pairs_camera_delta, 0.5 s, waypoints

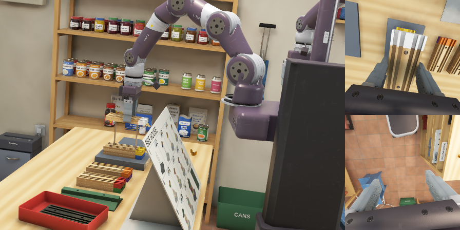R 476 -119 1770, -10 97 23, -99 -10 -2, 94. L -160 7 1728, -11 97 23, -17 21 -96, 57. Base. Camera 611, 10 -97 -24

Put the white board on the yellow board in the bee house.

R: position x=+0 y=+0 z=+0 rotation rx=+0.0 ry=+0.0 rz=+0.1 | L: position x=-5 y=+50 z=+13 grip=-11 | base forward=+0 left=+0 turn_left=+0.0
